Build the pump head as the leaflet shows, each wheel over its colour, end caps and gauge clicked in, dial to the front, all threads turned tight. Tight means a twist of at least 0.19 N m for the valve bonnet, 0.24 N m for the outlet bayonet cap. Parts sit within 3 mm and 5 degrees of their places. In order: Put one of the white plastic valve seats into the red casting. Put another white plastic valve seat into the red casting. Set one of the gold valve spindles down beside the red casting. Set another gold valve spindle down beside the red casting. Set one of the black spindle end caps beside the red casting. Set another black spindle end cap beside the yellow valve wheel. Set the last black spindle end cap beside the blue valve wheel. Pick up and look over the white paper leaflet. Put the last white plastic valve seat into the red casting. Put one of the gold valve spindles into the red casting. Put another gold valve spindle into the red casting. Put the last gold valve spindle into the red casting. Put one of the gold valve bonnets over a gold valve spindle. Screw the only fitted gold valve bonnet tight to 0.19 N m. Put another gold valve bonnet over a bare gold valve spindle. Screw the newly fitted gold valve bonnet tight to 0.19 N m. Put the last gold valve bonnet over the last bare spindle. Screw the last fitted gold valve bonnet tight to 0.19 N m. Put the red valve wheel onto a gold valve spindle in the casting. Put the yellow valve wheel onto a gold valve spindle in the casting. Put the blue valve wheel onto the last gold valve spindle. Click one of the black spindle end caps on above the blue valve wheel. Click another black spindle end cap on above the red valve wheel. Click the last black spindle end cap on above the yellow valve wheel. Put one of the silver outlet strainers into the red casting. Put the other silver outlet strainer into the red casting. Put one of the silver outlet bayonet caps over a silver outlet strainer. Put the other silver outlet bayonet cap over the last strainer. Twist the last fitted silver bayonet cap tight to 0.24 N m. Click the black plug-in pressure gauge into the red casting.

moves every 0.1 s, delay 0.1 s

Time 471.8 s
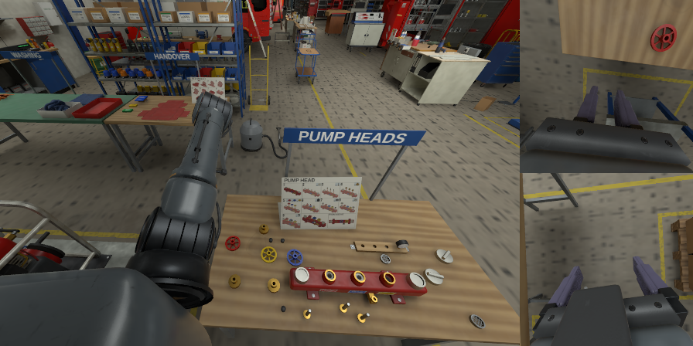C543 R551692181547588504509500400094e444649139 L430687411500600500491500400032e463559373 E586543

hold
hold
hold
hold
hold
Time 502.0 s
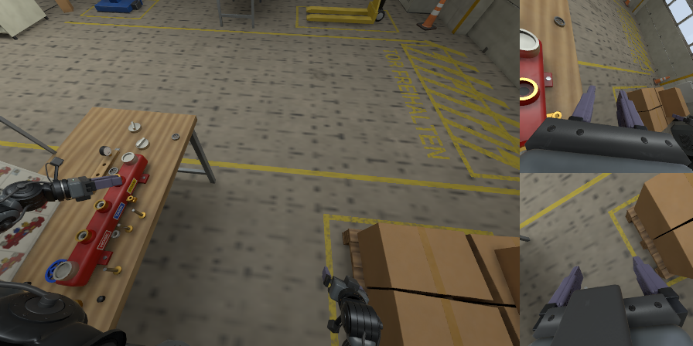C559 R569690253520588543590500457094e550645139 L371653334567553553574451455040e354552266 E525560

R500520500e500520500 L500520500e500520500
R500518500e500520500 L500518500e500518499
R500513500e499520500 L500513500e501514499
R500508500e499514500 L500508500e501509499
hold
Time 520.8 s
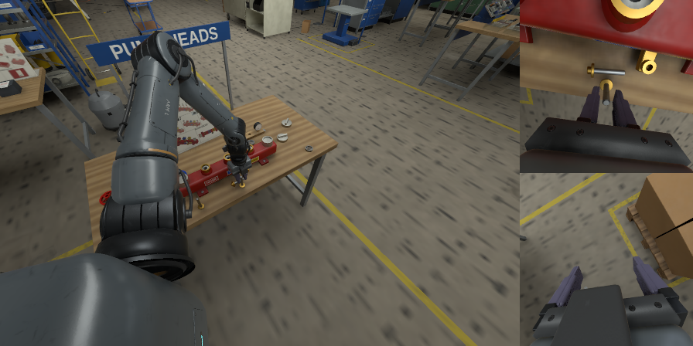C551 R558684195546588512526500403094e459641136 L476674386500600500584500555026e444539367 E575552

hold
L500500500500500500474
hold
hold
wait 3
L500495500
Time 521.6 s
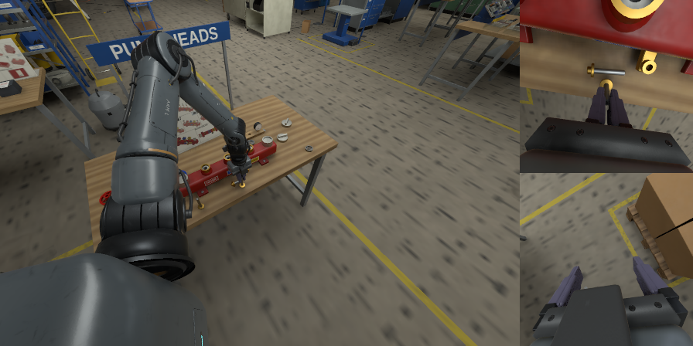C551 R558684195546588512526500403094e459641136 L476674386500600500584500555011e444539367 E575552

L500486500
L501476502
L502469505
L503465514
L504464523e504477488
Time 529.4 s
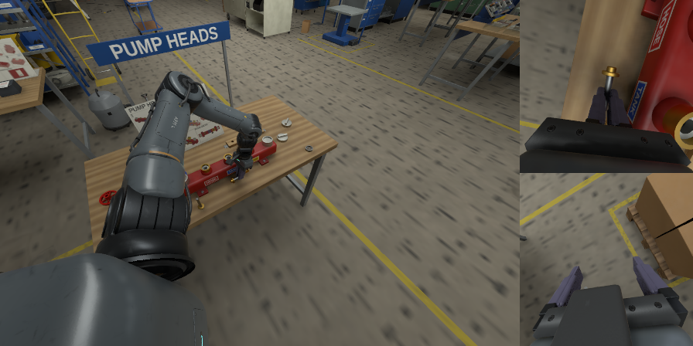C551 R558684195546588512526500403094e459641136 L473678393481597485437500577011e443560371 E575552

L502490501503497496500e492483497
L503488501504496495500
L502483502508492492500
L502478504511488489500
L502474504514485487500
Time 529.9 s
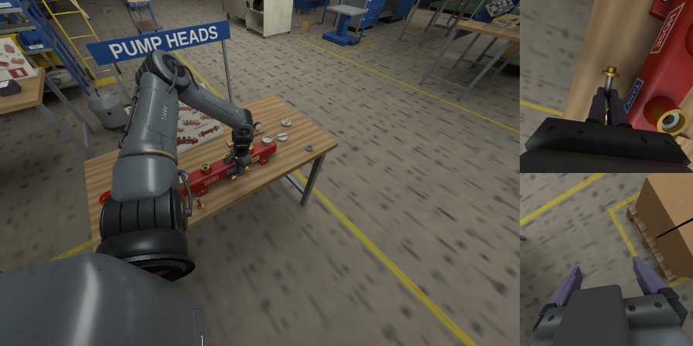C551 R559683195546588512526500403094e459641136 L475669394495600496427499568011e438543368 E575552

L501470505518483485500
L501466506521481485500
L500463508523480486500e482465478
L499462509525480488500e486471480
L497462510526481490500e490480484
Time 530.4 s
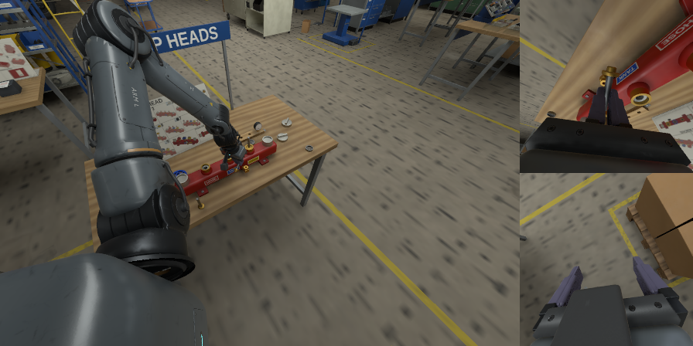C551 R559684195546588512526500403094e459641136 L475651398515591538407500538011e428523356 E575552

L496466509524483492500e495488489
L496477507516488496500
L497487505510493498500
L497491505507495499500
L496492504507495500500
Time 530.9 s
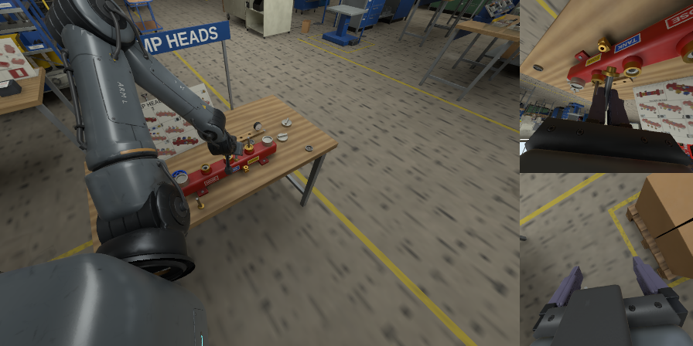C551 R558684195546588512526500403094e459641136 L473639401511575565401500517011e427519353 E575552

L496491504507495500500e493506502
L496491504506496499500e482513501
L495491504506495499500e469524501
L496492504507495499500e462536502
L495496504507495499500e464545503
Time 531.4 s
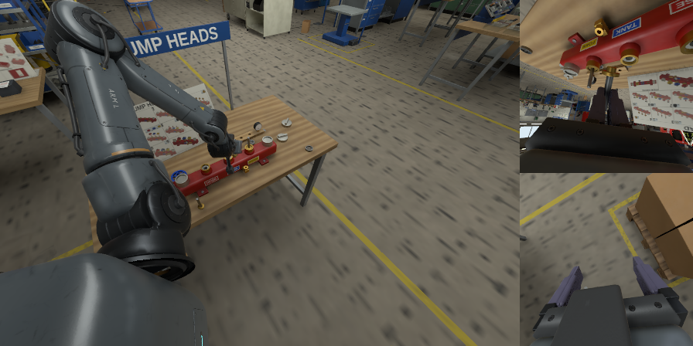C551 R558684195546588512526500403094e459641136 L471635404506566575400500508011e415529354 E575552

L494501505507495500500e471549504
L494503506508494500500e478550504
L494503506508494500500e483548502
L494502506508495500500e485545500
L494503506508495500500e488542498
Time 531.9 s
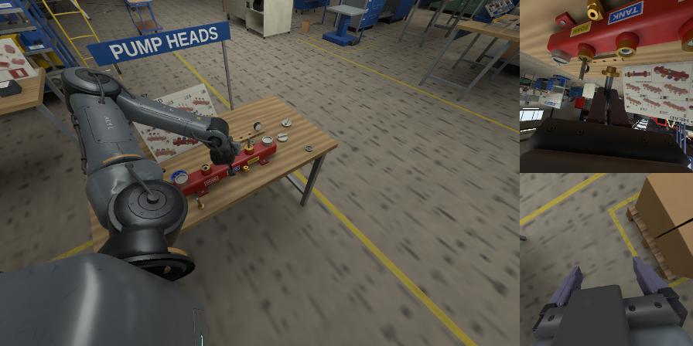C551 R558684195546588512526500403094e459641136 L467636407498555584400500498011e403555355 E575552

L494503506508494500500e494540498
L494504506508494500500e496539497
L495506505509494501500e497542496
L495508504509493502500e498538495
L496509503509493501500e502524498
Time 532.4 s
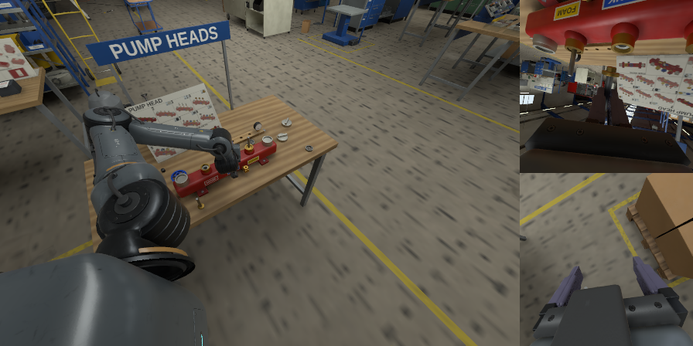C551 R558684195546588512526500403094e459640136 L464639410487540591401499486011e400577353 E575552

L495509504510493501500e508512504
L494508505510493501500e510507507
L493510504511492502500e515502511
L492513503513491504500e522501516
L495508502510493503500
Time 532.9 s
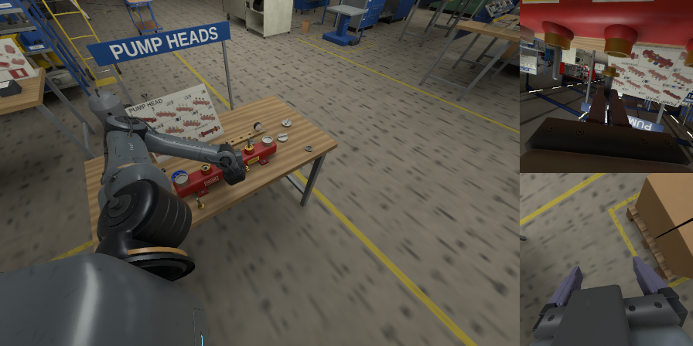C551 R558684195546588512526500403094e459641136 L460645412471519594404500471011e408581358 E575552

L499502501
hold
hold
L500505500e505494504
L499510500499500499500e508489507
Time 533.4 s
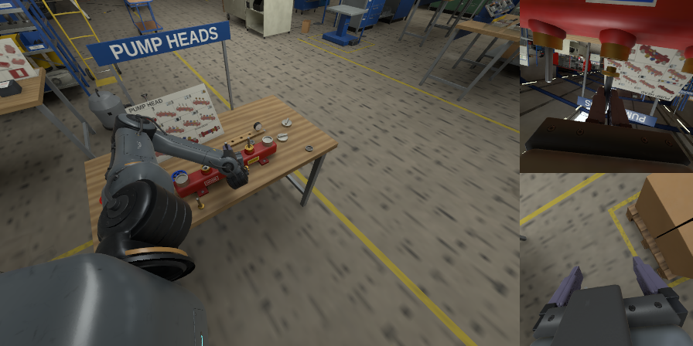C551 R558684195546588512526500403094e459641136 L460646412469516594405500468011e410581359 E575552

L499511501e512485509
L500511501e516485511
L500509500e516487510
L500507500e514493509
L500505500e508496504
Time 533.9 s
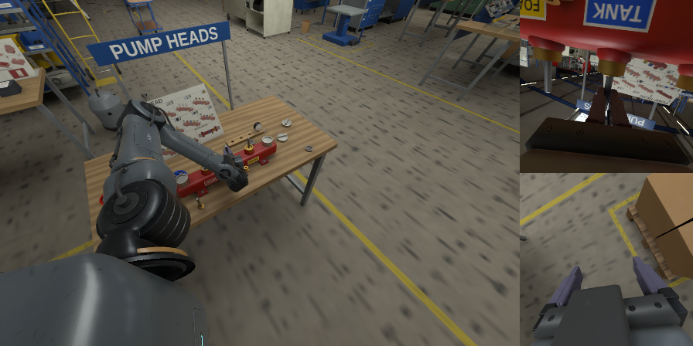C551 R558684195546588512526500403094e459641136 L459652412469517593405501468011e418574364 E575552

Le502500501
hold
hold
L500500500500500500515
hold
hold
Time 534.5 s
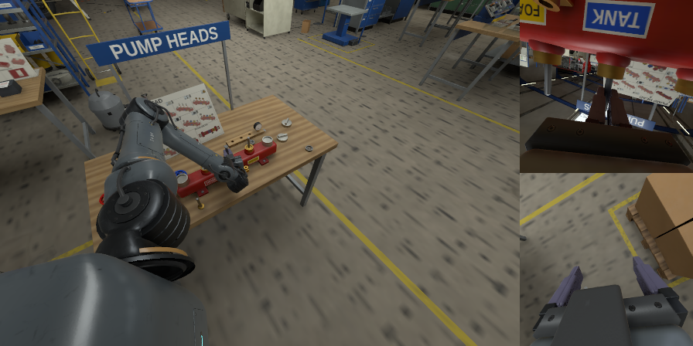C551 R558684195546588512526500403094e459641136 L459652412469517593405501468011e418574364 E575552

hold
hold
hold
L500498500
L500488500e493495498
L500478499e487490495
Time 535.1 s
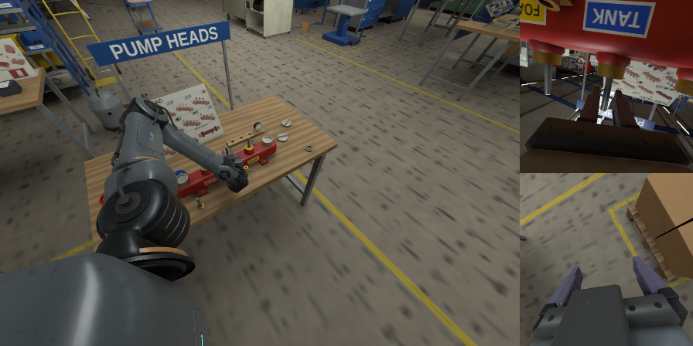C551 R559684195546588512526500403094e459641136 L459651412469517593405501468026e417573364 E575552

L499472500499500500500e482486492
L499470499496502499500e474483488
L496475490488508497500e457478474
L491481480480514495500e441476453
L486490471476518495500e434482437
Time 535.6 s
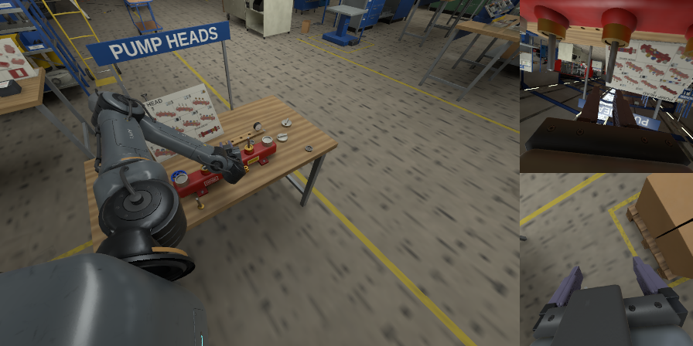C551 R559684195546588513526500403094e459641136 L458637409477531592403500476026e396563351 E575552

L483501463473520496500e444480432
L481510456470520499500e468456446
L479516454469520501500e493430464
L478520454468521503500e513421477
L478522454469521505500e524433490
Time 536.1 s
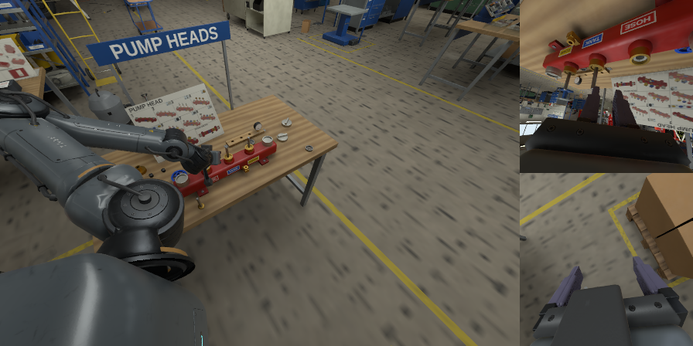C551 R559684195546588512526500403094e459641136 L448640387509575566401499514026e383536325 E575552

L478525455469521508500e524457502
L477527456470521510500
L476530458471520513500
L476533461472520515500
L482532471476518515500
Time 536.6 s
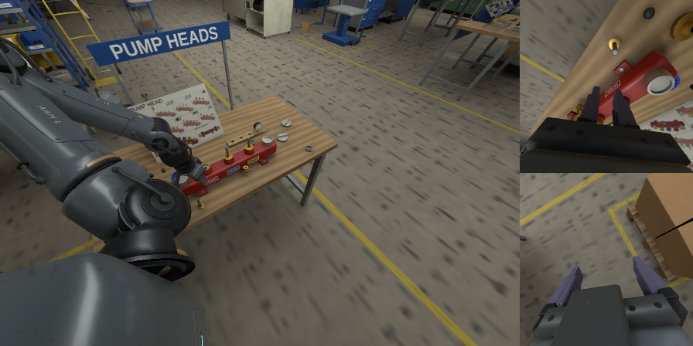C551 R558684195546588512526500403094e459641136 L436654364507599512414500551026e396524335 E575552

L488529482482514513500
L493520490489509509500
hold
hold
hold
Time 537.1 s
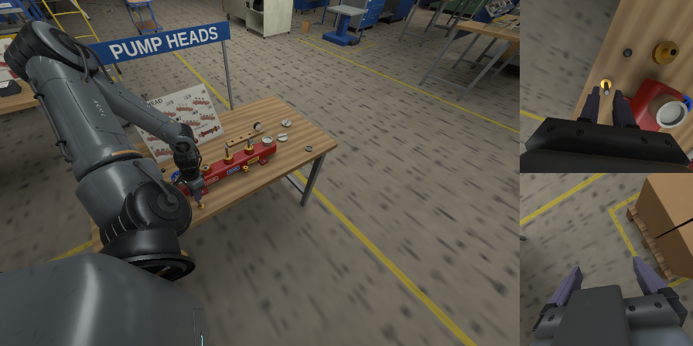C551 R558684195546588512526500403094e459641136 L431665356490599489425500567026e405530348 E575552

L500502501
L500510501
L500517501
L501519500
L500517500
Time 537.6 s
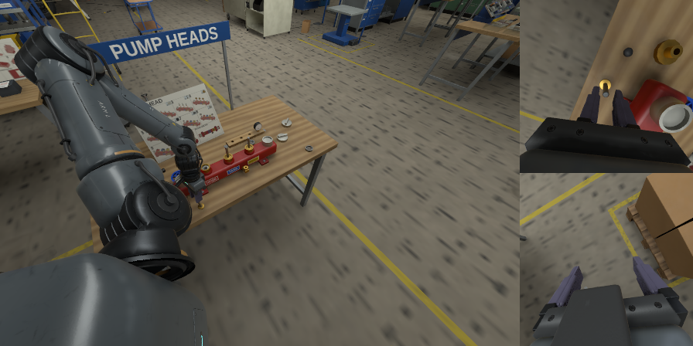C551 R558684195546588512526500403094e459641136 L431670357490599489425500566026e406535351 E575552

L500510500
hold
hold
L500499500500500500474
hold
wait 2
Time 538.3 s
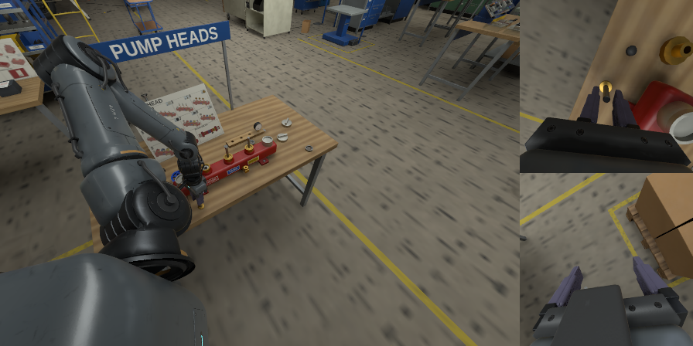C551 R558684195546588512526500403094e459641136 L431673357490599489425500566026e407536353 E575552

hold
hold
hold
hold
L500499500
L500490500
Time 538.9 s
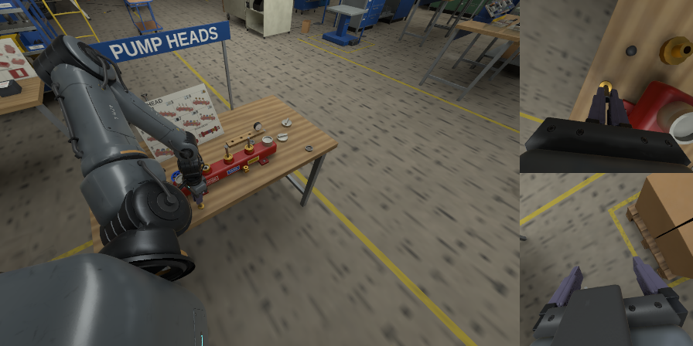C551 R558684195546588512526500403094e459641136 L431673357490599489425500566011e407536353 E575552

L500478501
L500468506
L501462513e492478480
L502459524e494480482
L503461533
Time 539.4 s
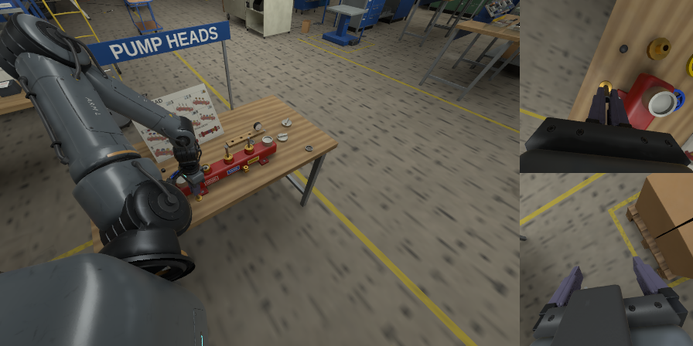C551 R558684195546588512526500403094e459641136 L432656363490599489425500566011e404526344 E575552

L503465541
L503470546
L504477549
L504484548
L504496539
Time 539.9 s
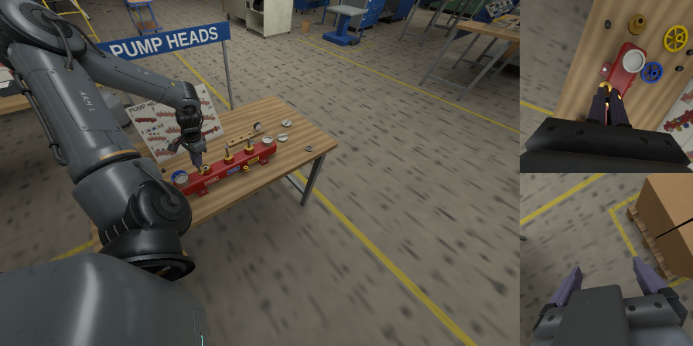C551 R558684195546588512526500403094e459641136 L434641387490599489425500566011e409523346 E575552

L503507528
L501508514
hold
hold
hold
L501505500
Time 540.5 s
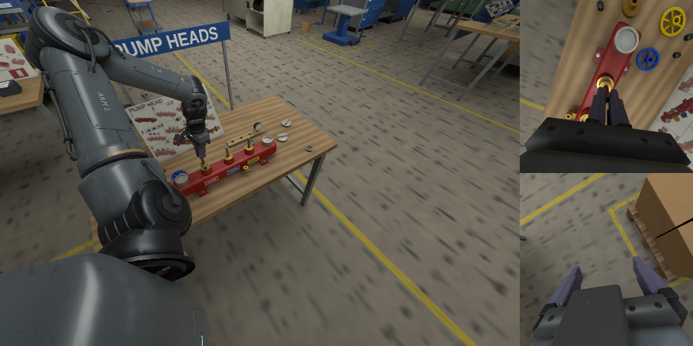C551 R558684195546588512526500403094e459641136 L434643395490599489425500566011e412526351 E575552

L501510500
L501511500
L500511501
L500510500
L500508500
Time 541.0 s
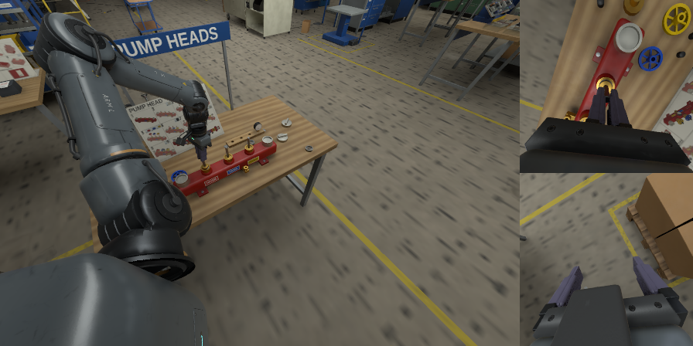C551 R558684195546588512526500403094e459641136 L435648395490599489425500566011e413530353 E575552

L500504500
hold
hold
L500500500499500500529
hold
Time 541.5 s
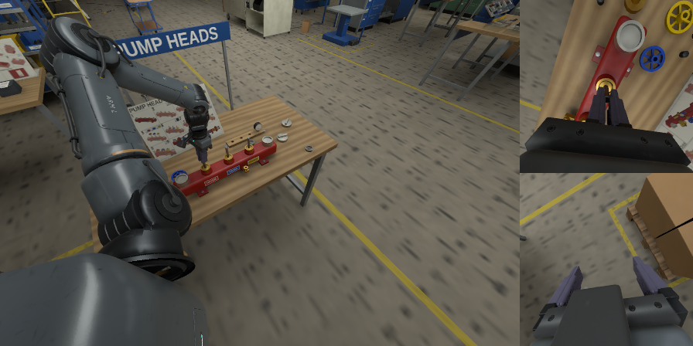C551 R558684195546588512526500403094e459641136 L435650395490599489425500566011e413530354 E575552

hold
hold
hold
hold
hold
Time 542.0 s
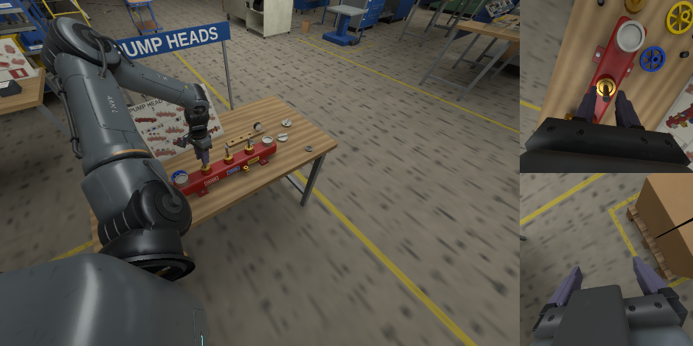C551 R558684195546588512526500403094e459641136 L435650395490599488425501566040e413531354 E575552

hold
L500499500
L500490500
L498481499
L491479493501503500500
L482484486502506499500
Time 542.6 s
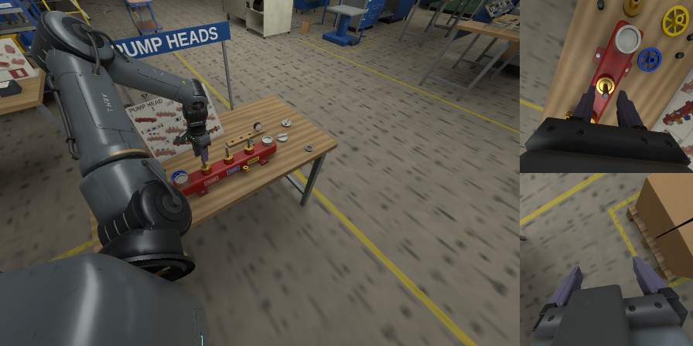C551 R559684195546588512526500403094e459641136 L433643394490599489426500568040e412526350 E575552

L471497477502509498500
L463509471502510498500
L461516469502511498500
L462520470501511497500
L463523470501511497500
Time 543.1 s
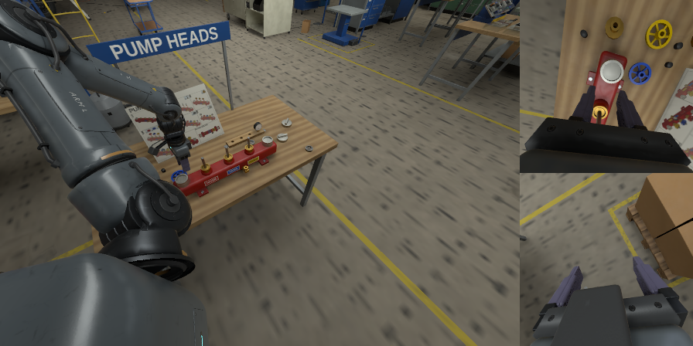C551 R559684195546588512526500403094e459641136 L414648379493600494441500580040e402520338 E575552

L464525471502511498500
L465528472502511498500e490505493
L467530473502511497500e502504505
L469533475501511497500e504510513
L472535478501510497500e496520512
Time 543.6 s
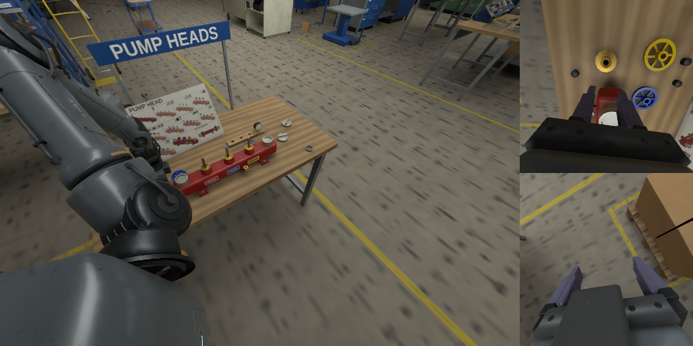C551 R559684195546588512526500403094e459641136 L395664364497600498459500591040e399523337 E575552

L481533485501509498500e491524509
L489527492501507499500e492522508
L496516497e496513505
Le499504502
L500500500500500500500
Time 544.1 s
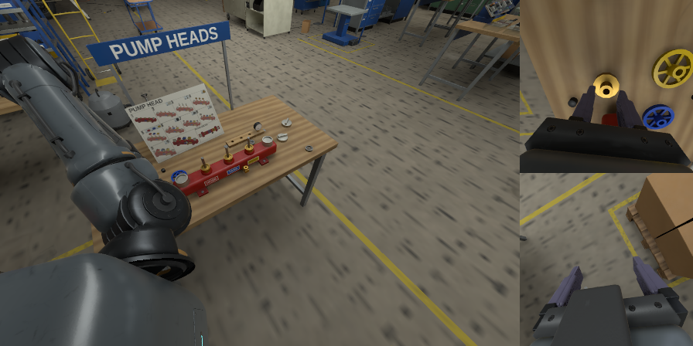C551 R559684195546588512526500403094e459641136 L390676359500600500468500595040e396533341 E575552

hold
L500501500
L500508500
L500516500
L501518500
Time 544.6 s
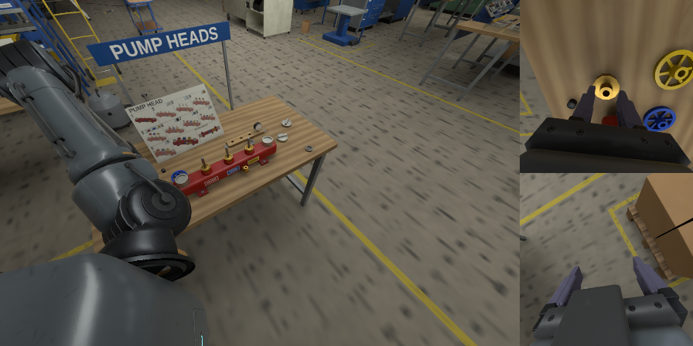C551 R558684195546588512526500403094e459641136 L390680359500600500468500595040e395536342 E575552

L500515500
L500508500
L500502501
hold
hold
L500500499500500500474
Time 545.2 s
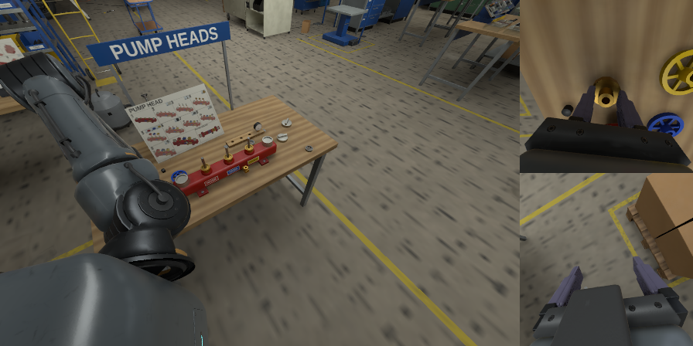C551 R559684195546588512526500403094e459641136 L390684359500600500468500595040e395540344 E575552

hold
L500500500
hold
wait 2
L500498500
L500490500
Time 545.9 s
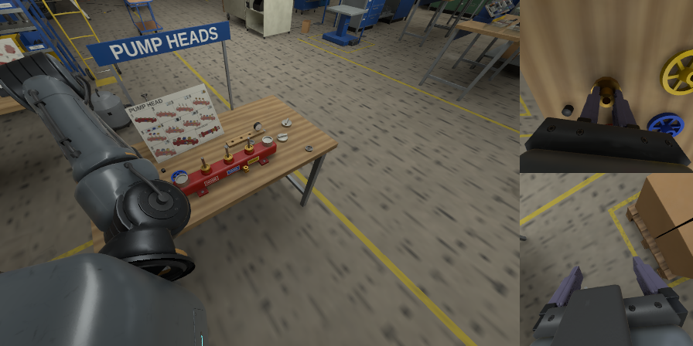C551 R558684195546588512526500403094e459641136 L390684359500600500468500595025e395539344 E575552

L500479501
L501467502500498500500
L504459504500496500500
L509454508500495500500e521460491
L516453512500495499500e537458501
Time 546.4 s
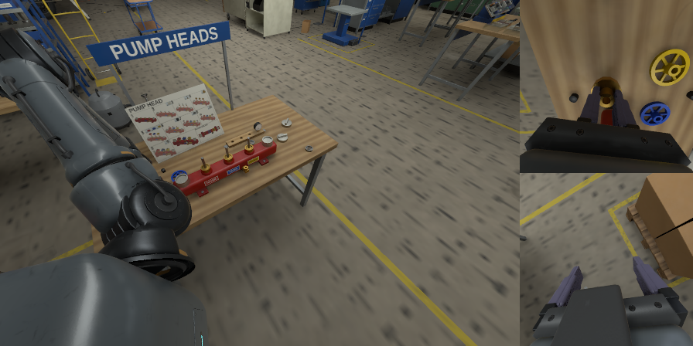C551 R558684195546588512526500403094e459641136 L391668361500600500465500594025e400523338 E575552

L523456517500495499500e543462504
L528460520500494500500e534469497
L532465522500494500500e523476492
L534468525500495500500
L536472526500495500500
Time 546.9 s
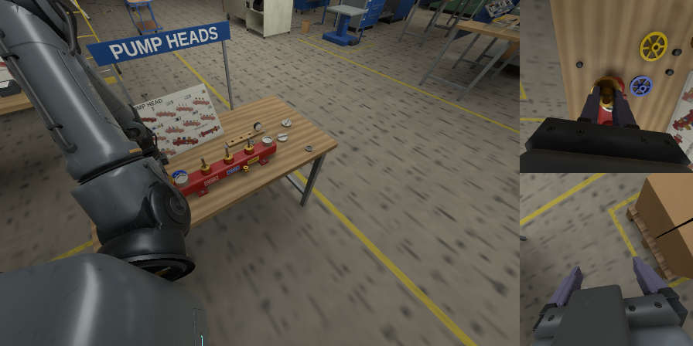C551 R558684195546588512526500403094e459641136 L406645371500600500455500589025e417506336 E575552

L537475528500494499500
L538479529500494499500
L540482530500495500500e507500504
L541484530500495500500e507503507
L541486530500494500500e511504511
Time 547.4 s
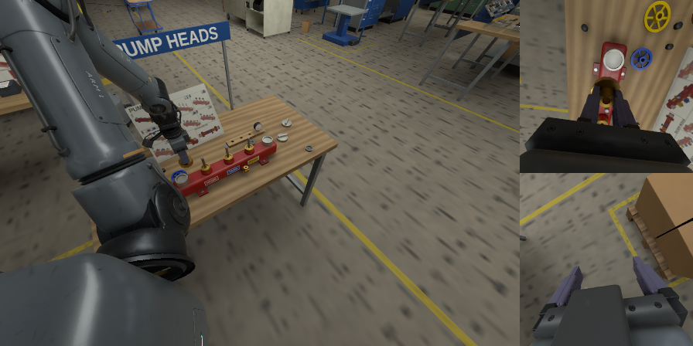C551 R559684195546588512526500403094e459641136 L427633386500600499446500584025e423504337 E575552

L541489530501494500500e514506515
L542491531501495500500e515508517
L543492531500495499500e517511519
L543494531500495499500e519513520
L542496531500495500500e521515521
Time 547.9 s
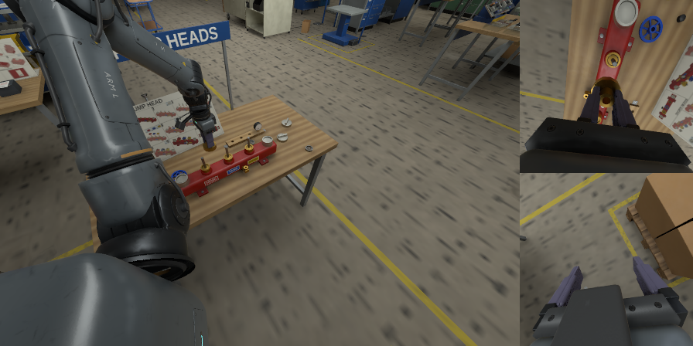C551 R558684195546588512526500403094e459641136 L450628403500600499437500578025e432509347 E575552

L542499531501494500500e523517522
L543501531501494500500e525519522
L542504531500495500500e528522522
L541508531500495500500e531525521
L538513528501495500500e531527519
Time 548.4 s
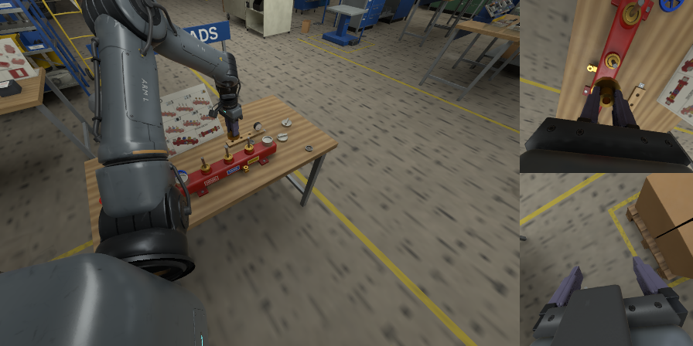C551 R559684195546588512526500403094e459641136 L474629420500600499429500571025e447521359 E575552

L529517521501496500500e524525515
L518519513501497499500e515520511
L508512506e506512506
L502503502e501504502
L500499501500500500500
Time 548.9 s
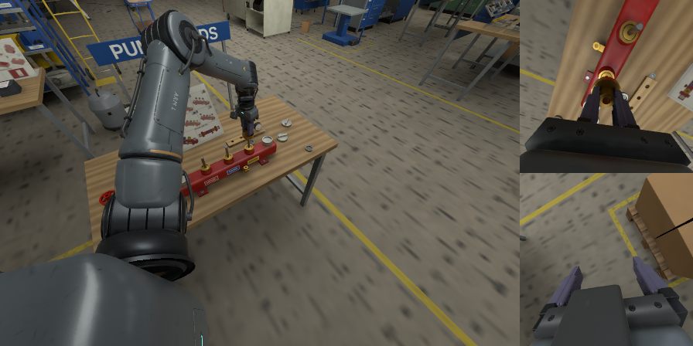C551 R558684195546588512526500403094e459641136 L485637428500600500425500567025e455530364 E575552

hold
hold
L499504500
L498509500
L499512500
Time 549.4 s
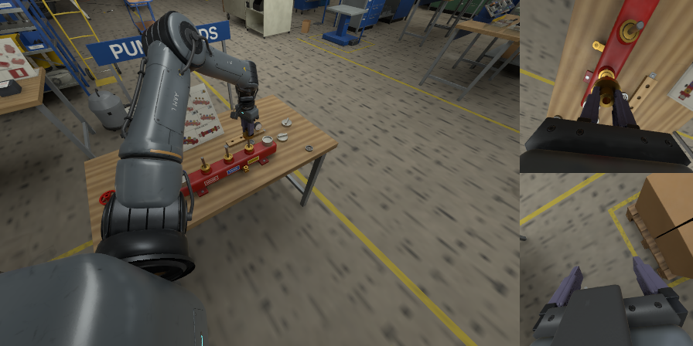C551 R558684195546588512526500403094e459641136 L485638428500600500425500566025e455531365 E575552

L500513500
L500519501
L500526501
L501528500
L501525500
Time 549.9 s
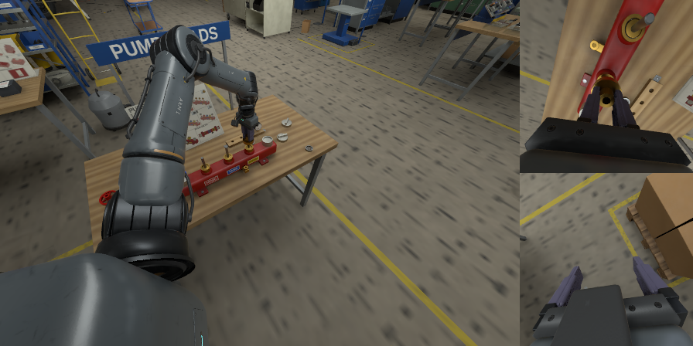C551 R558684195546588512526500403094e459641136 L485650428500600500425500566025e456539368 E575552

L500518500
L500511500
hold
L500501500
hold
